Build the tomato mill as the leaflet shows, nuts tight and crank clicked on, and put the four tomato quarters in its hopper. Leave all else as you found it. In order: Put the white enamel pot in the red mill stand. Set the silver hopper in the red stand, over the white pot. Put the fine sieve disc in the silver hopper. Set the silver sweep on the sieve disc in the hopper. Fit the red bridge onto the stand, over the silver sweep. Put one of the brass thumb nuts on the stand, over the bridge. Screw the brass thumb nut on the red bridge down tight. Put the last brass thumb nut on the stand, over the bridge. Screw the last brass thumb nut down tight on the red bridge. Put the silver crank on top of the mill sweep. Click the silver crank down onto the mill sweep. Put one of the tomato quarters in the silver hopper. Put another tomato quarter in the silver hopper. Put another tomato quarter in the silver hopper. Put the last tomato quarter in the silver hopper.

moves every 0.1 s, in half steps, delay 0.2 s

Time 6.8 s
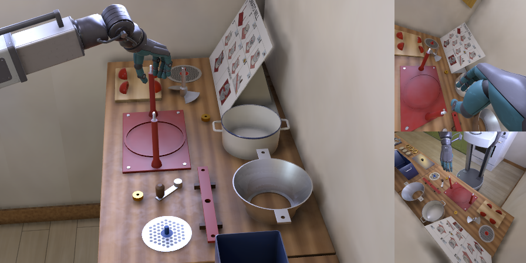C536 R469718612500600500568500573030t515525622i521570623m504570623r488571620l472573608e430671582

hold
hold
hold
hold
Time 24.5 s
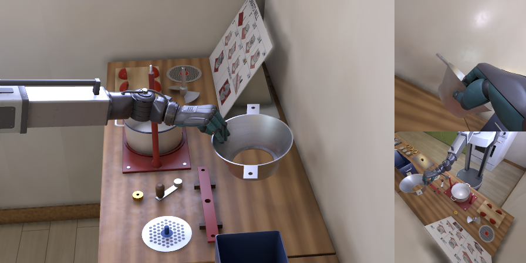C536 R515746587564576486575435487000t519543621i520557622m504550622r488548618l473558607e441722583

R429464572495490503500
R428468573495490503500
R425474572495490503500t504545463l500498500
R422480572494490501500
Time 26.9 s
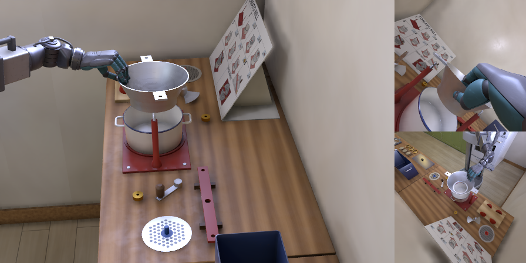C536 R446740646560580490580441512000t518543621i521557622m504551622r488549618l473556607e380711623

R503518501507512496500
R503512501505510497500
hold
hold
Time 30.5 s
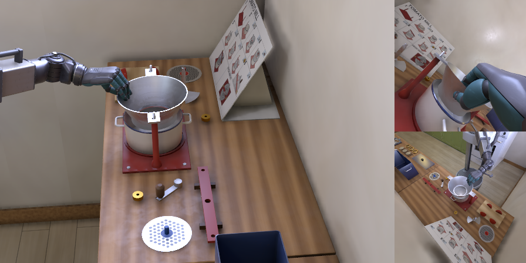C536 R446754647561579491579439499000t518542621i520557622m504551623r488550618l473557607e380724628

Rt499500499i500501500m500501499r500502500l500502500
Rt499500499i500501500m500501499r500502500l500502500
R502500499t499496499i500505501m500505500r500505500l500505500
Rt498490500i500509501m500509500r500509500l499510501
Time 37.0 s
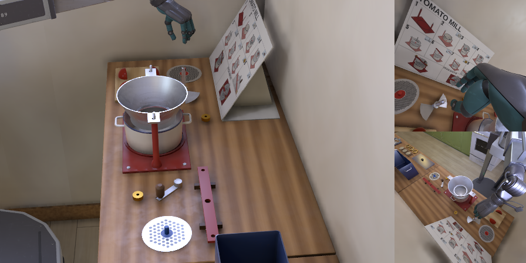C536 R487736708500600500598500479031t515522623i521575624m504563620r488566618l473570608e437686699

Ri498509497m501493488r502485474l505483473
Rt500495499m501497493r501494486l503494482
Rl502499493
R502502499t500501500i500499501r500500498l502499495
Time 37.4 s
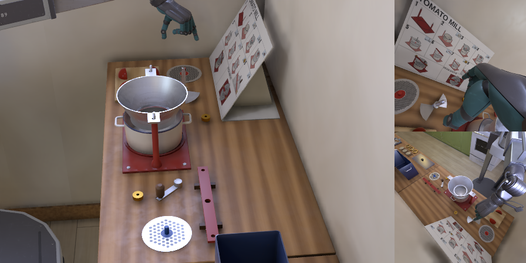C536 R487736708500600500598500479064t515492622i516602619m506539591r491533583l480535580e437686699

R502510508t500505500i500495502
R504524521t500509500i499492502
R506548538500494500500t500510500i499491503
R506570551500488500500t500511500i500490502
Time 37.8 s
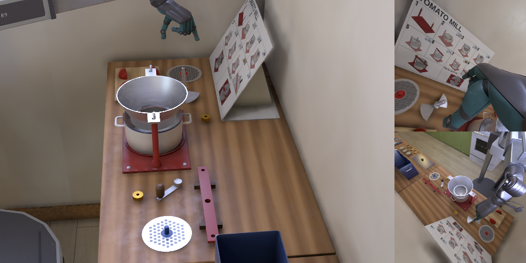C536 R487737708500600500598500479062t515492622i516602619m506537587r491532578l481533572e437687699

R507580557500480500500t500511500i500492502
R506580560500474500500t500511500i500492502
R504580561500470500500t500509500i500492501
R504580561502468499500t500507500i500490501
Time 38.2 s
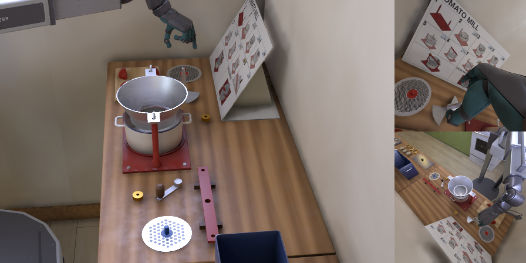C536 R488751719500600499599500488043t515505622i515590622m506536587r491532578l481532571e438699707

R501576560502470499500t500505500i500490500
R498568557502474499500t500504500i500489500
R498552544503482501500t500505500
R498536528501490502500t500506500i500494500
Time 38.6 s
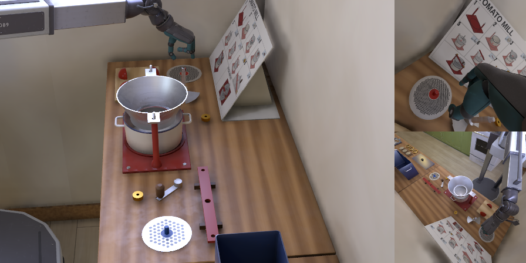C536 R488769733500600499599500511028t515515622i515579623m506536587r491532578l481532571e440714714

R499516512t500507500i500494500
R501504502t500507500
Rt500504500
hold
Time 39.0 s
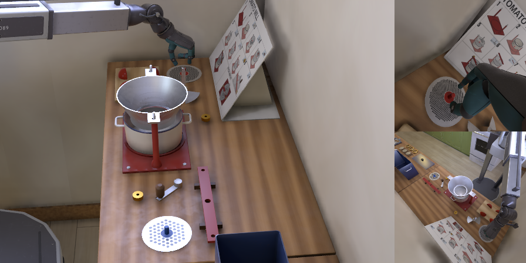C536 R488777740499600499598501520017t515521622i515570623m506536587r491532578l481532571e441721718

R501502497t501509497i501491498m500499498r500499498l501500498
R501516497502500499500t500503500i499500500m499500500r500499500l501500500
R501528497t500501500i500499500
R499532498t500501501m500500501r500500501
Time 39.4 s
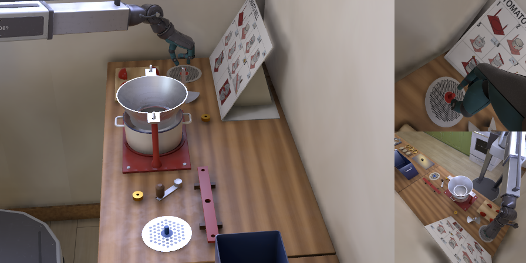C536 R488778740500600499598501520009t515527622i515565623m507536587r491531578l481532571e441722718

R499530498t499504500i500498500
R499518498t500505500i501496499
Rt500505500i501495499
Rt500504500i500498500
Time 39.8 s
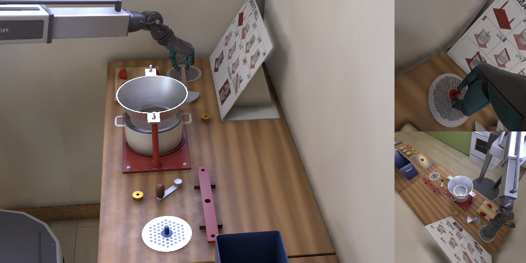C536 R487784740500600500598500520004t515530622i515564622m506536587r491531579l482532571e441728718

Rt500504500i499503501
Rt500504500i500503501
Rt500505500i500499500
Rt500505500i501496499
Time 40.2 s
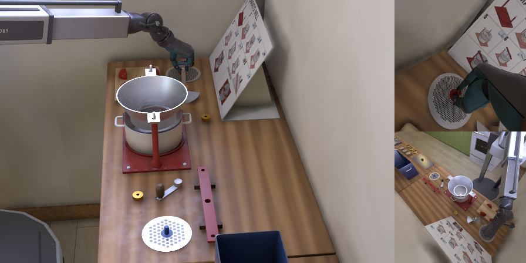C536 R487785740500600500598500520000t515535622i516562622m506536587r491531579l482532571e440728718

Rt499500500
Rt501507497i501493499m500500499r500500498l501500499
Rt502516493i502486497m500498496r500499496l501499497
R502496499t503522489i503480494r500499496l502499496
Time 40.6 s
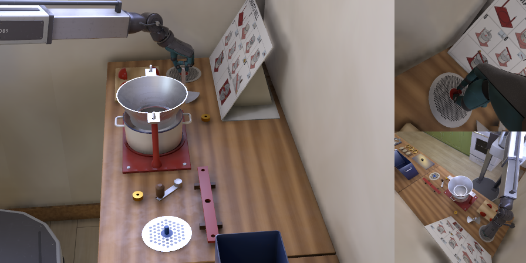C536 R487785740500600500598500520000t515538623i516562622m506536587r491531579l482532571e441728718

R501474497m500498496r500499496l502499496
R499450494t503523489i503480493m500498496r500499496l502500496
R496424479t503523490i503481494m500498496r500499496l502500496
R493406463m501498496r500499496l501500496
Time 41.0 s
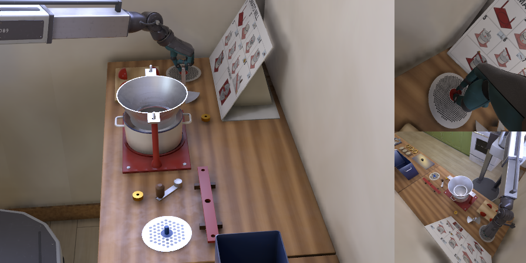C536 R487783740500600500598500520000t515538622i517559622m506535584r492530575l483531567e440726718

R487406448m501499496r500499496l501499496
R485414436m501499496r500499496l501499496
R483420428500498500500t505523490m500499496r500499496
R482426421t506523490m500499496r500499496l500500498
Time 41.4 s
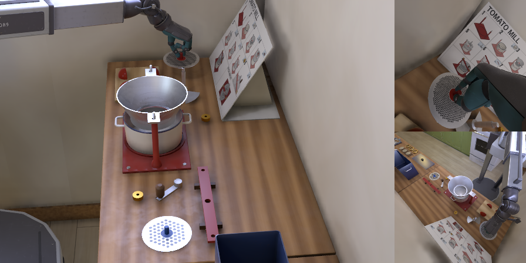C536 R486764733500600500598500520000t514538622i520558622m507534581r492529571l483530562e438710711

R483434414500496500500
R482440408500496500500t507524489m500499496r500500497l500501499
R481444406500496500500t508524489m500499496
R482450404498494501500
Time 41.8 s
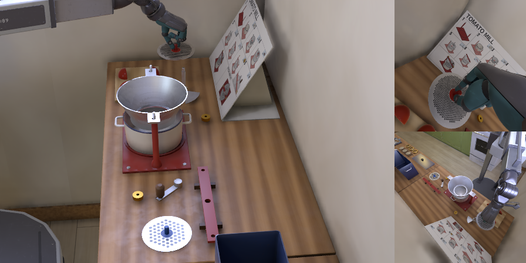C536 R482747716501600500598499522000t513538622i520557622m507533577r492528567l483530558e433696695

R480458400498494501500t508524489m500499496r500501498
R481464397500494500500
R481472397
R480476395498496501500t509524489m500501498r500500498
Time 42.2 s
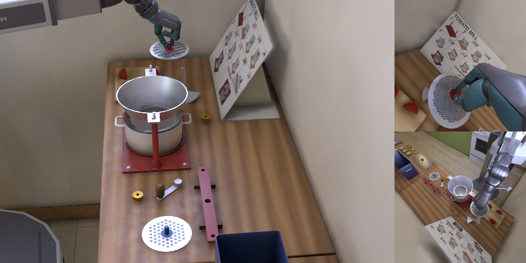C536 R477736695501600500597499525000t514538622i520557622m507532573r492528565l483531557e427687676

R481486393498494501500
R481496393498494501500
R482506395500496500500
R482518395500496500500
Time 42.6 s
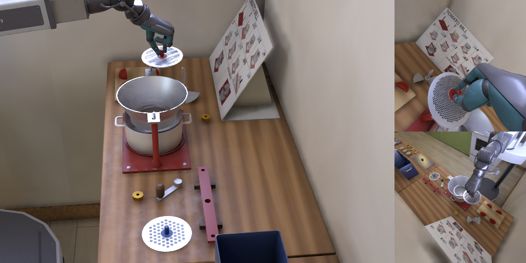C536 R472731671501600500596499529000t516538622i520557622m507533570r492529565l483531557e422683655

R484538403498494501500
R487558412
R492574432499498503500
R494582454
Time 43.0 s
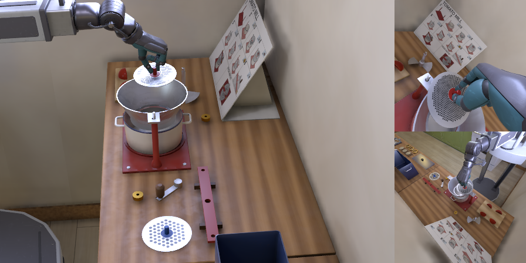C536 R468736649501600500594499533000t517537623i520557622m507533570r492528564l483531557e418687636

R496570475
R499550489
R501526497
hold
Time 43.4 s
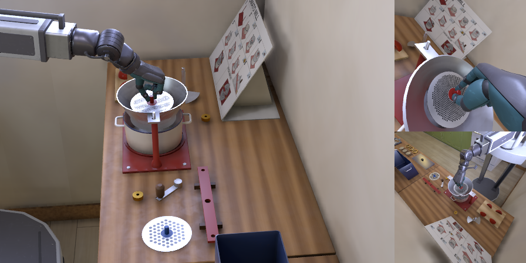C536 R466752638500600500594500534000t518537623i520557622m507533570r492528564l483531557e417700627

Rt507525488i500484494
R501498502
hold
hold
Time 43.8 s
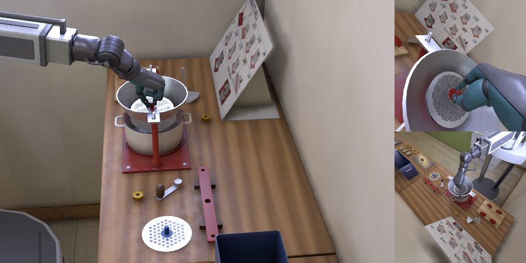C536 R466755637500600500594500534000t518537623i520558622m507533570r492528564l483531557e417702627

hold
R503500501
hold
R501500502t502526488i499484494
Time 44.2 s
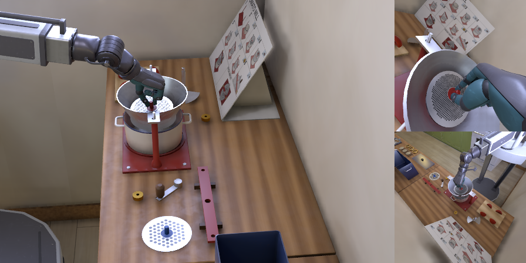C536 R466755637500600500594500534000t521537623i520558622m507533570r492528564l483531557e417702627

hold
hold
R504502500494500501500t500524488i502486495
R507504501488500504500
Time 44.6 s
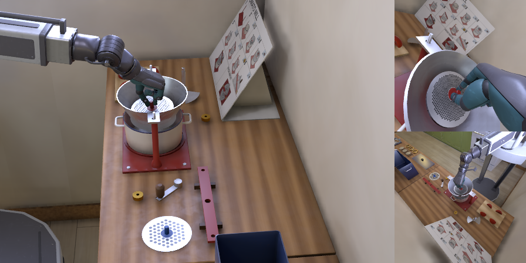C536 R466755638500600500594500534000t522538622i516558621m507533570r492528564l483531557e417702627

R509504500487500505500t496523489i503485495
R507502501487500505500
Rt495521490i503482494
Rt495519491i503479493
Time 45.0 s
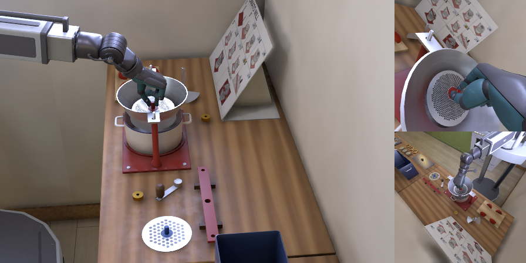C536 R467756637498600493594505534000t525540622i516559622m507533570r492528564l483531557e419702630

hold
hold
R502500499t495519491i503478493
hold
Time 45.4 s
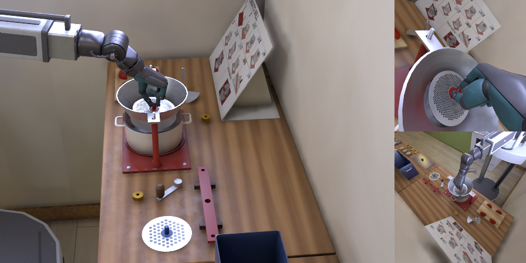C536 R467756638497599490594507534000t522542621i516561622m507533570r492528564l483531557e420701631

R502502499
Rt496521489
hold
hold
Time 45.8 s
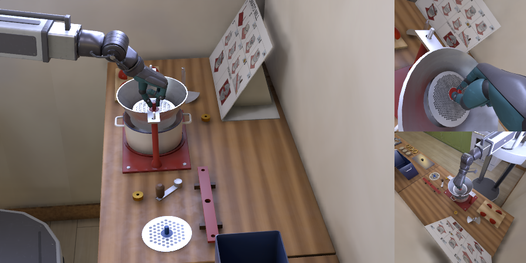C536 R467756638497599490594507534000t520540622i516560622m507533570r492528564l483531557e420701631

hold
R499502498
R497504499501500497500
R498506501
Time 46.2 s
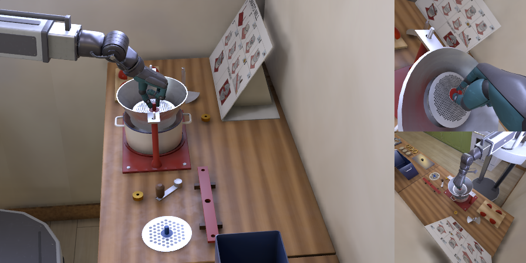C536 R467756638497599490594507534000t517539622i516559622m507533570r492528564l483531557e420702631

R498508501501500497500
R500508500t506523489i503483494
R500508500
R502510499
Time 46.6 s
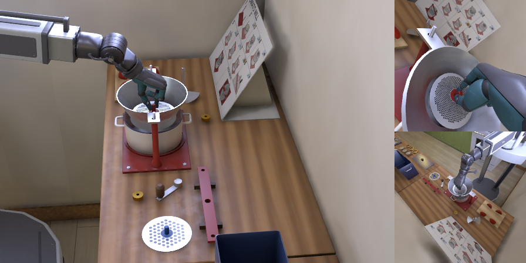C536 R467758638498600490594505534000t511539622i516558621m507533570r492528564l483531557e418703631

R502510499t507524489i503482494
R502510499
R502500499
Rt508522489
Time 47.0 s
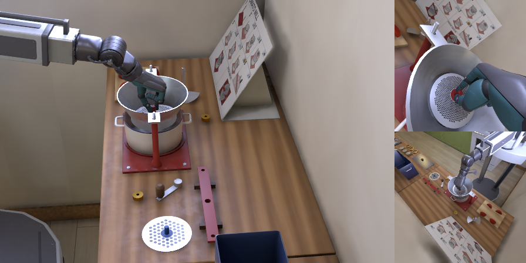C536 R467759638499600490594504534000t512539622i517559622m507533570r492528564l483531557e418705631

hold
hold
hold
hold
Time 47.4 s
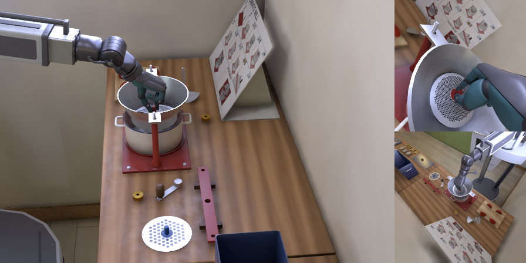C536 R467759637499600490594504534000t513540622i517560622m507533570r492528564l483531557e418705631

hold
R501492502
R501482502
R502478499t508522489
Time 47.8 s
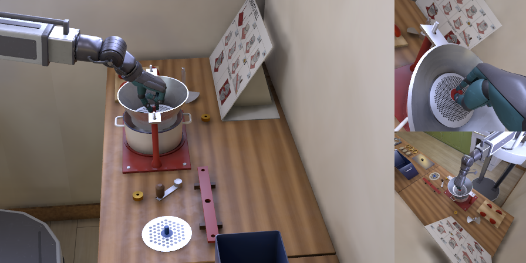C536 R467759637499600490594504534000t513540622i517560622m507533570r492528564l483531557e418705631

R502480499
R502490499
hold
hold
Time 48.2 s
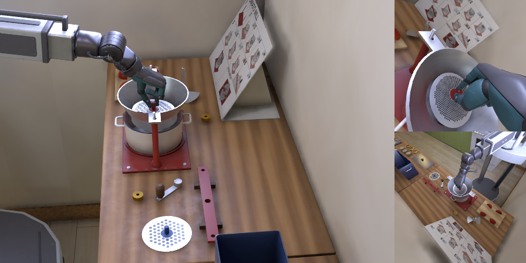C536 R467755638499600490594504534000t516540622i517560622m507533570r492528564l483531557e418701631

Rt502521489i503480493
R500500500502500499500
R500502500504500498500
R500504500504500498500t500520490i500479492
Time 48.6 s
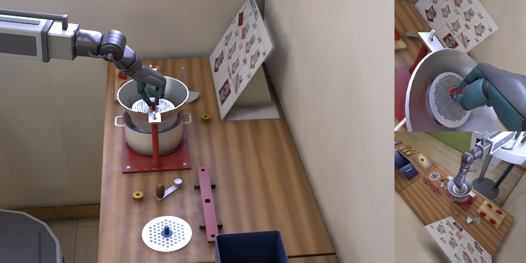C536 R467755638499600490594504534000t519541621i518561622m507533570r492528564l483531557e418701631

R500504500503500496500
R500504500503500496500
R500504500504500498500
R502502499504500498500
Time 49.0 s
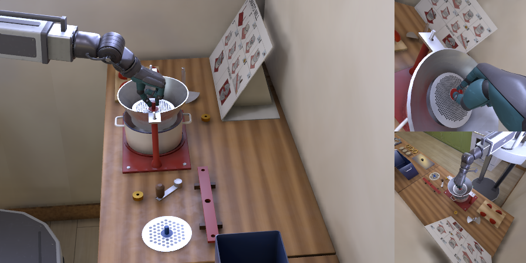C536 R467756638501600493594502534000t518541621i516561622m507533570r492528564l483531557e417702630

R502502499504500498500
R500504500504500498500
R500508500
R500510500502500499500
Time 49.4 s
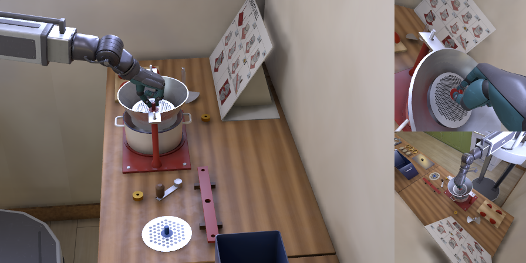C536 R466756638502600495594499534000t518541621i516561622m507533570r492528564l483531557e416703629

R502510499
R502510499t500519491
R502512499
R500512500
